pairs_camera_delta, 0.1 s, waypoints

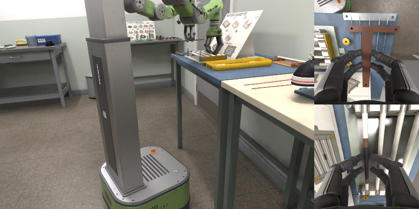R 349 -328 1370, 6 93 35, -98 12 -14, 16, tips 18 -16 146, 18 16 146, -18 16 146, -18 -16 147. L 232 -466 1585, 6 93 35, -17 -34 93, 16, tips 18 16 146, 18 -16 146, -18 -16 146, -18 16 146. Base. Camera 1055, -6 -94 -35

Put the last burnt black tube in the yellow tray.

R: position x=+0 y=+6 z=+1 rotation rx=+0.1 ry=+0.5 rz=+0.2 grip=-7 thumb thumb_x=+0 thumb_y=+4 thumb_z=+0 index index_x=+0 index_y=-3 index_z=+0 middle middle_x=+0 middle_y=-4 middle_z=+0 ring ring_x=+0 ring_y=+5 ring_z=+0 | L: position x=+0 y=+0 z=-1 rotation rx=-0.4 ry=-0.8 rz=-0.2 grip=-14 thumb thumb_x=+0 thumb_y=-17 thumb_z=-8 index index_x=+0 index_y=+23 index_z=-10 middle middle_x=+0 middle_y=+25 middle_z=-11 ring ring_x=+0 ring_y=-25 ring_z=-11 | base forward=+0 left=-1 turn_left=+0.0
